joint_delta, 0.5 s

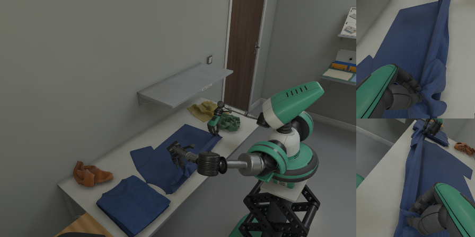R joints 63 31 -39 65 87 -94 -56, 556 -179 73, -21 2 -98, 15 99 -2, 1, tips 14 34 125, 21 51 126, 4 50 127, -13 47 121, -28 49 109. L joints -50 124 40 92 131 -47 -30, 518 267 97, -25 0 -97, -69 70 18, 0, tips 16 -43 125, 22 -58 126, 5 -55 126, -12 -49 122, -27 -83 110. Torso joints 229. Base. Camera -223 1165 1170, 55 -65 -53, -77 -64 -2

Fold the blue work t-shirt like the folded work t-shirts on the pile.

R345626556768506589546499t503521493i499488495m500492496r500500500l500500500 L665345394717312558611500t506455471i498525488m501515492 B500500500
